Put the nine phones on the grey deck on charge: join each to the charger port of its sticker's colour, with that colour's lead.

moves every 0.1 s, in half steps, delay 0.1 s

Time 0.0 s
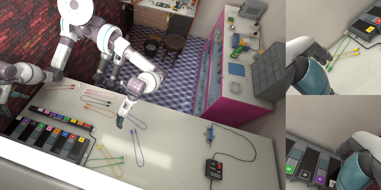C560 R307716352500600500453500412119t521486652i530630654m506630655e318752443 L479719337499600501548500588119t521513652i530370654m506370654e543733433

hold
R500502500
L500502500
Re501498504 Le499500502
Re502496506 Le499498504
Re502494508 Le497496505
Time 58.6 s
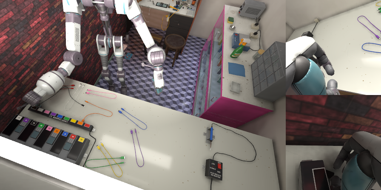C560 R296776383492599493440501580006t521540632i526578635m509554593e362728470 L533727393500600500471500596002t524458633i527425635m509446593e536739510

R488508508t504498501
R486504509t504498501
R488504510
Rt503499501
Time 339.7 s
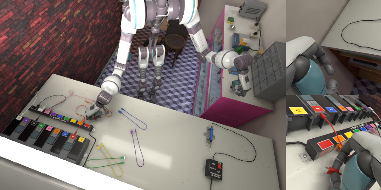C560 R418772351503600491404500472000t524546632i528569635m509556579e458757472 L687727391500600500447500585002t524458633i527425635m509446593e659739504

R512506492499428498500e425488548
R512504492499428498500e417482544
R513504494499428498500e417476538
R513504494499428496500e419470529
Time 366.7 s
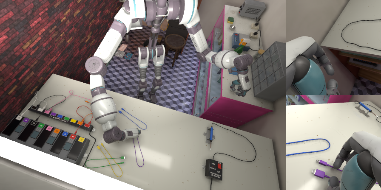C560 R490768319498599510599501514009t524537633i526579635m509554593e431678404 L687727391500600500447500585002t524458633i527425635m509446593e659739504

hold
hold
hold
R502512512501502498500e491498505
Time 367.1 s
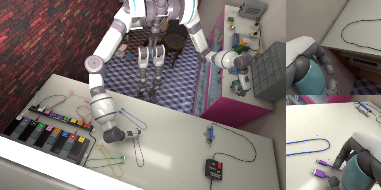C560 R490768319498599510599501514009t524537633i526579635m509554593e431677404 L687727391500600500447500585002t524458633i527425635m509446593e659739504

R503524522
R501532523499502498500
R500530515
R500528508
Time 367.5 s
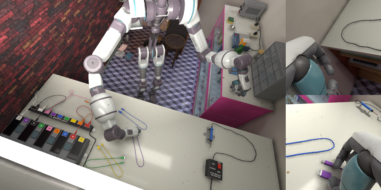C560 R491773323499599510599500513009t524537633i526579635m509554593e429678406 L687727391500600500447500585002t524458633i527425635m509446593e659739504

R499520502
R494508500
R487508500
R482510497i500502501
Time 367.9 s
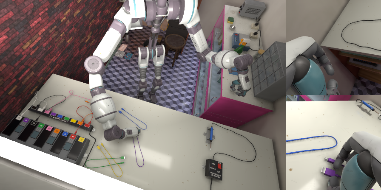C560 R490776323500599510599499513009t524537633i526579635m509554593e429681406 L687727391500600500447500585002t524458633i527425635m509446593e659739504

R484510496
R494512500i499501501
R501514502
R503512503
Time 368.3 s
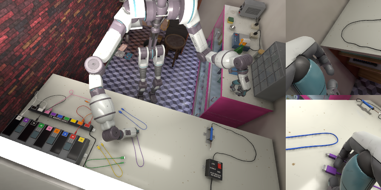C560 R488777322500599510599499513010t524537633i526580635m509554593e429682406 L687727391500600500447500585002t524458633i527425635m509446593e659739505

hold
hold
hold
Rt500500501
Rt500502501i500498501
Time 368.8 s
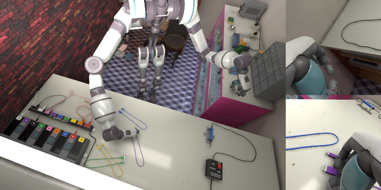C560 R488777323500599510599499513009t524537633i526579635m509554593e430682406 L687727391500600500447500585002t524458633i527425635m509446593e659739505

Rt500504501i501496501
Ri501495500
Rt500503500i501495500
R498510501t500502500i500495500
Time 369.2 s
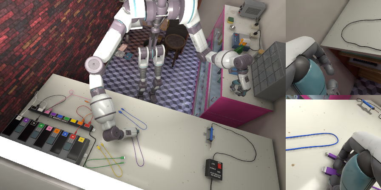C560 R489777323500599510599499513004t524540633i527576635m509554593e430682406 L687727391500600500447500585002t524458633i527425635m509446593e659739505

hold
Rt500501499i500497499
Rt500506498i501493497m500500497
Rt501510496i502489495m500499496
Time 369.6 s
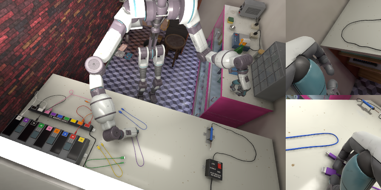C560 R489777323500599510599499513002t524541632i527574635m509554593e430682406 L687727391500600500447500585002t524458633i527425635m509446593e659739505

Rt501510496m500500496
Rt501510496i502489495m500500496
R498506501m500500496
R498502501m500500496
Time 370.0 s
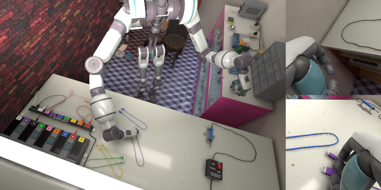C560 R489777323500599510599499513001t524542632i527573635m509554587e430682406 L687727391500600500447500585002t524458633i527425635m509446593e659739504

R498496501t501510496m500500496
R498484501
R498464501t501511496i502488495m500500496
R498458501e485474500
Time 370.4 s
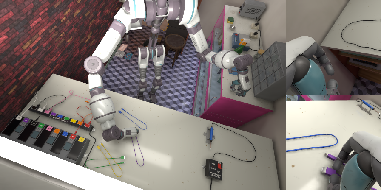C560 R488775323499599510599499513001t524542633i527573635m509554582e429681407 L687727391500600500447500585002t524458633i527425635m509446593e659739504

R500476500e495482497
R500496500502500499500t501511495m500502498
hold
hold
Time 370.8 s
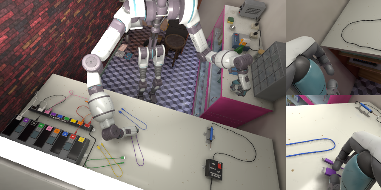C560 R488771323499599511599499513001t524542633i527572636m509555579e427678407 L687727391500600500447500585002t524458633i527425635m509446593e659739505

hold
hold
R501502504
hold
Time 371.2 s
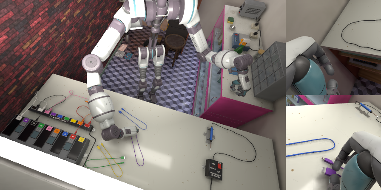C560 R488770323500599511599499513002t524542633i527572636m509556579e427678407 L687727391500600500447500585002t524458633i527425635m509446593e659739504

hold
R486484509500504500500
R468466518500510500500
R442450528500522500500
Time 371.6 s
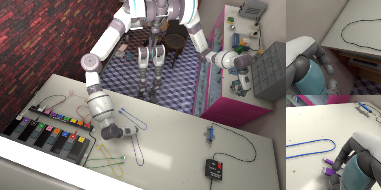C560 R486768324499599511599499511002t524542633i527572636m509556579e425677408 L687727391500600500447500585002t524458633i527425635m509446593e659739505

R423448542500536500500
R406448550499548498500e378450594
R401452553499558498500e380444606
R399456554501566498500e388446618
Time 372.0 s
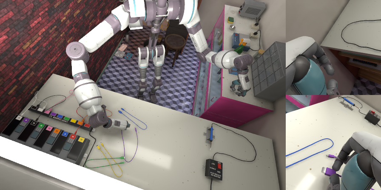C560 R469757332502599510598500482002t524542633i527572636m509556579e403668422 L687727391500600500447500585002t524458633i527425635m509446593e659739504

R400460556501570498500e400448625
R405458552499574498500
R411460550499574498500
R420474547500568500500
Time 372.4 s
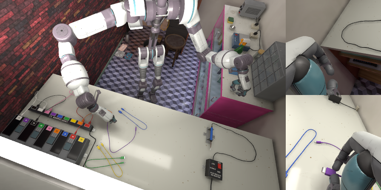C560 R449748343508599507575499434002t524542633i527572636m509556578e381656448 L687727391500600500447500585002t524458633i527425635m509446593e659739504

R431480540500562500500
R438484536500558500500
R440486535500558500500
R440490537500556500500
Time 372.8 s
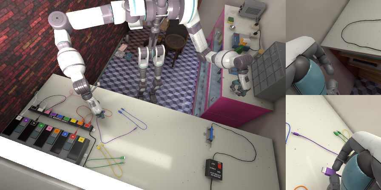C560 R433744352510599503538499408002t524542633i527572636m509556578e372649469 L687727391500600500447500585002t524458633i527425635m509446593e659739505

R440494537500556500500
R438496538500558500500
R435496539499562502500
R433498541499566502500e492494549
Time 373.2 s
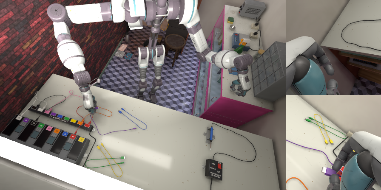C560 R420742360511599498496499400002t524542633i527572636m509556578e368645482 L687727391500600500447500585002t524458633i527425635m509446593e659739505

R425502548501574502500e493498546
R414504554501582502500e495500539
R404512555501588502500
R399516547501590502500
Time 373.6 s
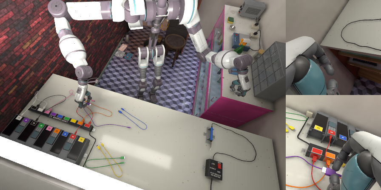C560 R403743370508599492443498418002t524542633i527572636m509556578e366644493 L687727391500600500447500585002t524458633i527425635m509446593e659739505

R397532538503590503500
R396546528503588503500
R395556520503584503500
R395562513503580503500
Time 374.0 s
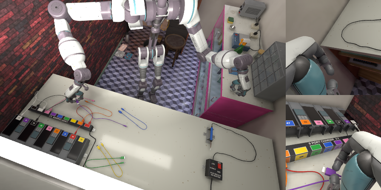C560 R380750378502599488405498469002t524542633i527572636m509556578e367644491 L687727391500600500447500585002t524458633i527425635m509446593e659739504

R396564509503574503500
R398564508505566503500
R403560503505556503500
R410558494503548503500
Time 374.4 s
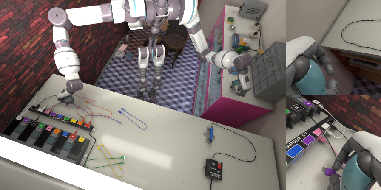C560 R358763380496599490402498520002t524542633i527572636m509556578e369648478 L687727391500600500447500585002t524458633i527425635m509446593e660739504

R426552483502534501500
R443544471502522501500
R462530466501512502500
R480520469e519514452
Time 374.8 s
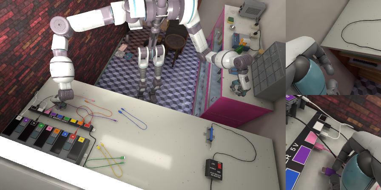C560 R343773375494599492409497542002t524542633i527572636m509556578e373654465 L687727391500600500447500585002t524458633i527425635m509446593e660739504

R492510480
Rt501512495i502488494
R500502500
hold
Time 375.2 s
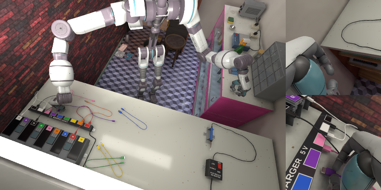C560 R341775372493599492409497542002t524542633i527572636m509556578e376656459 L687727391500600500447500585002t524458633i527425635m509446593e659739504

hold
hold
hold
hold
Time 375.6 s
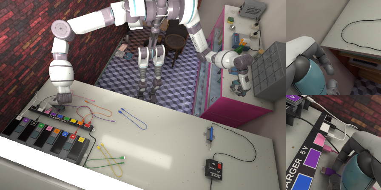C560 R341775372493599492409497542002t524542633i527572636m509556578e376656459 L687727391500600500447500585002t524458633i527425635m509446593e659739504

hold
hold
hold
hold
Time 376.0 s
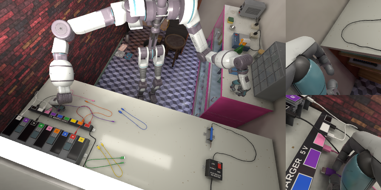C560 R341775372493599492409497542002t524542633i527572636m509556578e376656459 L687727391500600500447500585002t524458633i527425635m509446593e659739504

hold
R496494489502500499500
R492490481
R493492483
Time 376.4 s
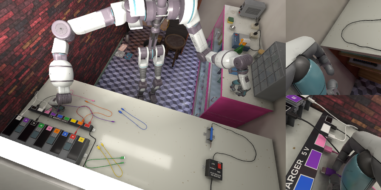C560 R341774370493600493409497542002t524542633i527572636m509556578e376656458 L687727391500600500447500585002t524458633i527425635m509446593e659739504

R495498491
hold
hold
hold
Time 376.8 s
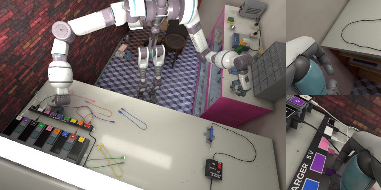C560 R340773368493600493409497542002t524542633i527572636m509556578e377656456 L687727391500600500447500585002t524458633i527425635m509446593e659739504

hold
hold
hold
hold
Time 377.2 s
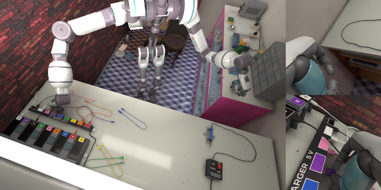C560 R340773369493600493409497542002t524542633i527572636m509556578e377656456 L687727391500600500447500585002t524458633i527425635m509446593e659739504

R501500498
R501500496
R498500494
R498500494
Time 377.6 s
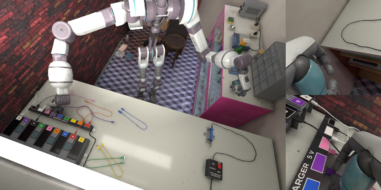C560 R340773368493600493409497542001t524542633i527573636m509556578e377656456 L687727391500600500447500585002t524458633i527425635m509446593e659739504

hold
R499500496
hold
hold
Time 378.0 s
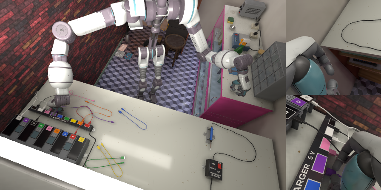C560 R340773368493600493409497542001t523542633i527573636m509556578e377657456 L687727391500600500447500585002t524458633i527425635m509446593e659739504

hold
hold
hold
hold
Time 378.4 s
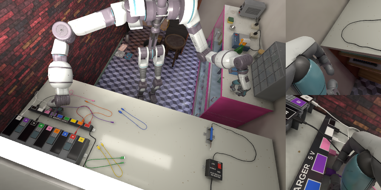C560 R340773368493600493409497542001t523542633i527573636m509556578e377657456 L687727391500600500447500585002t524458633i527425635m509446593e659739504

hold
hold
R500500494503502503500t503514494i503485492
R501500489504502505500t503515493i503484491
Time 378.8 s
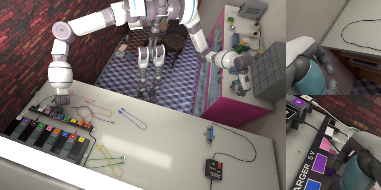C560 R339773368493599493410496542001t523542633i527573636m509556578e377657456 L687727391500600500447500585002t524458633i527425635m509446593e659739504

R500500487
R500500487502500501500
hold
hold
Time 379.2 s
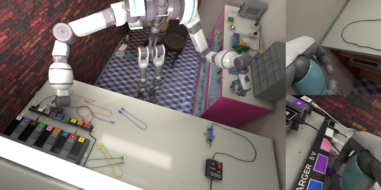C560 R339773367490599496410493543001t523543633i527573637m509556578e379658453 L687727391500600500447500585002t524458633i527425635m509446593e659739504

R500502492
hold
hold
hold
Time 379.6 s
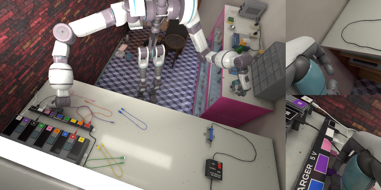C560 R339773367490599496410493543001t523543633i527573637m509556578e379658453 L687727391500600500447500585002t524458633i527425635m509446593e659739504

hold
R499500490
R500500487t505521489i505478486
R500500485t505522488i505477485
R497500484
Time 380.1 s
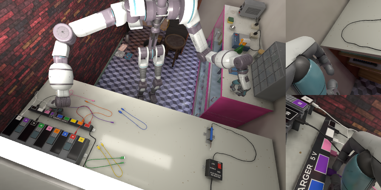C560 R339773367490599496410493543001t522543633i527573637m509556578e379658453 L687727391500600500447500585002t524458633i527425635m509446593e659739504

Ri505476484
hold
hold
hold
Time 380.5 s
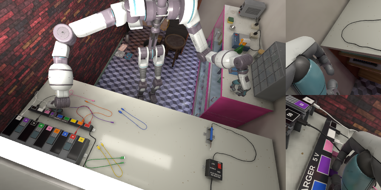C560 R339773365490599496410493543001t521543633i527573637m509556578e379658452 L687727391500600500447500585002t524458633i527425635m509446593e659739504

R501502498i504478486
R502502499t504515492i502483490
R501502502t501505498i501494497
Rt500499500i501500500
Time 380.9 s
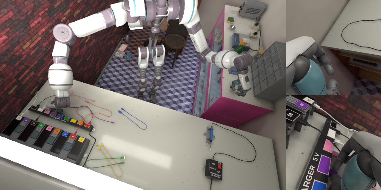C560 R339773365490599495410493543001t522543633i526573637m509556578e379658452 L687727391500600500447500585002t524458633i527425635m509446593e659739505

Ri501501500
Rt500499500
Rt500498500i500502500
Rt500497500i500503500
Rt500497500i500503500
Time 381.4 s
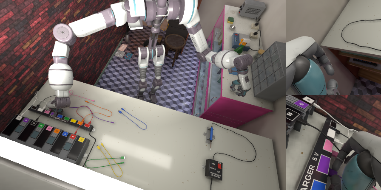C560 R339773366490599496410493543003t522542633i527574637m509556578e379658452 L687727391500600500447500585002t524458633i527425635m509446593e659739505

Rm500500501
Rt501500500i499501499m500499506
Rt502501500i499499499m500498509
R501500510494498494500m500498509
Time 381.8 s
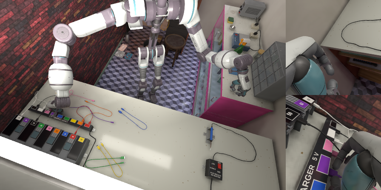C560 R339773366490599496410493543007t522539633i527577637m509556580e379658452 L687727391500600500447500585002t524458633i527425635m509446593e659739504

R504502520490494488500m500500507
R504504528491496490500m500500505
R506506525
R502506514
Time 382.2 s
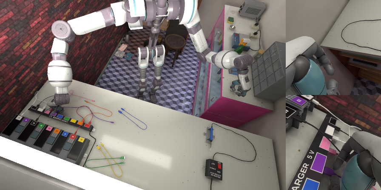C560 R340774370496599490409501541005t523540633i526576636m509554591e376655460 L687727391500600500447500585002t524458633i527425635m509446593e659739505

hold
R499500498502500499500m500500501
Rt501501500i500498499
Rt501504500i501494499
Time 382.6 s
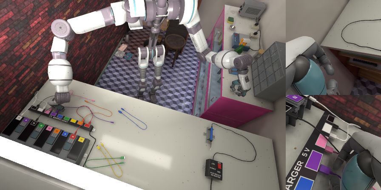C560 R340775370497599490409501541005t523540633i526576636m509554592e375655460 L687727391500600500447500585002t524458633i527425635m509446593e659739505

Ri501495500
Rt500504500i500495500
Rt500503500i500495500
Rt500503500i501495500
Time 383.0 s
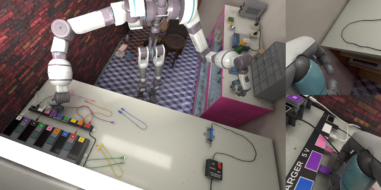C560 R340774371497599490409501541000t524544633i527570635m509554593e375655460 L687727391500600500447500585002t524458633i527425635m509446593e659739504

Rt500503500i501495500
Rt500504500i501495499
Rt500504500i500495499
R500498500t500505500
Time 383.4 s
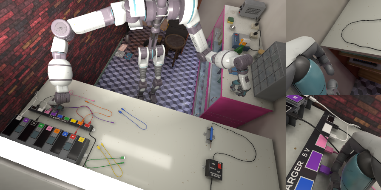C560 R340774371497599490409501541000t524547633i528565636m509554593e375655460 L687727391500600500447500585002t524458633i527425635m509446593e659739504

R500496500t500503499
R501498496t501508495i502491494m500500497
R500502492t502513492i503486490m500499496
R501502489t502514492i503485490m500499496
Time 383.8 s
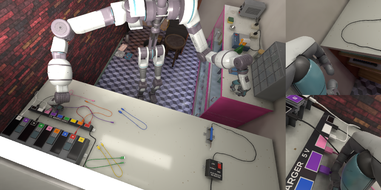C560 R340774370497599491409501541000t524548634i528565637m509554592e375655460 L687727391500600500447500585002t524458633i527425635m509446593e659739504

R498500488i503486491m500500496
R498500486m500500496
R499502484m500500496
R499502484m500500496
